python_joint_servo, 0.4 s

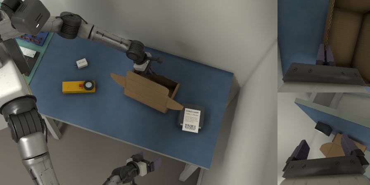R joints -15 64 -21 103 -11 -12 28, 441 -449 116, 85 16 -51, -48 66 -59, 94. L joints 53 3 -69 51 54 -51 -9, 641 -44 89, 31 -38 -87, -78 -62 -1, 3. Torso joints 479. Base. Camera 185 -723 1780, 20 33 -92, 90 -43 4
right.servo_j([-0.265, 1.120, -0.358, 1.806, -0.199, -0.213, 0.487])
right.gripper.move(0.094)
left.servo_j([0.921, 0.056, -1.204, 0.892, 0.946, -0.884, -0.157])
left.gripper.move(0.003)
torso.move(0.479)
base.move(0.000, 0.000, 0.000)

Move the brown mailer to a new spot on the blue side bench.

left.servo_j([0.829, 0.183, -1.232, 1.234, 0.799, -0.963, 0.068])
left.gripper.move(0.004)
